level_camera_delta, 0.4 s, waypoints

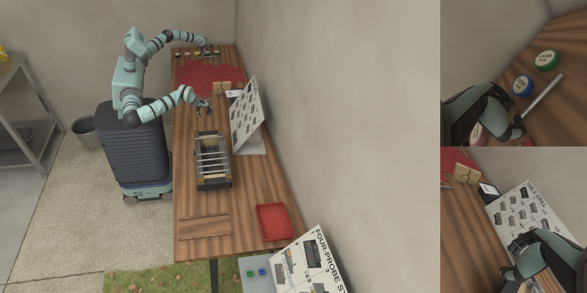R -92 976 1202, 0 100 0, 92 0 40, 33, tips 13 17 105, 20 62 105, 5 62 106. L -147 1141 2211, 0 100 0, 13 0 -99, 10, tips 14 -23 90, 15 -56 92, 5 -36 62. Base. Camera 2026, 0 72 70, 100 0 0

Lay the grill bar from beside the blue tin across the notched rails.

R500500500500499499499t499500499i500501500m500499499 L496530502500500500499t500500500i499500499m500500501 B500500500
